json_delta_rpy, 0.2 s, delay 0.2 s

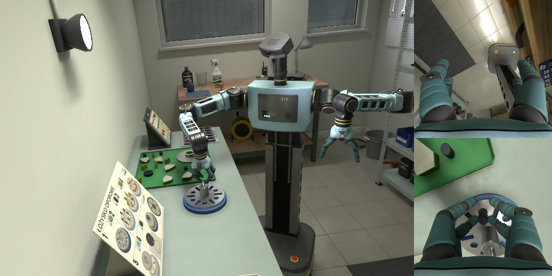R 460 -263 72, -20 -4 -98, -18 98 0, 20, tips 19 -18 131, 19 18 131, -19 16 130, -19 -15 130. L 331 301 207, 0 0 -100, 0 -100 0, 112, tips 19 66 131, 19 -66 131, -19 -66 131, -19 66 131. Base. Camera 1500 289 783, -82 -41 -40, -41 91 -8

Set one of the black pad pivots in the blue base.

{"right": {"position": {"x": 0.1, "y": 0.0, "z": -0.5}}}
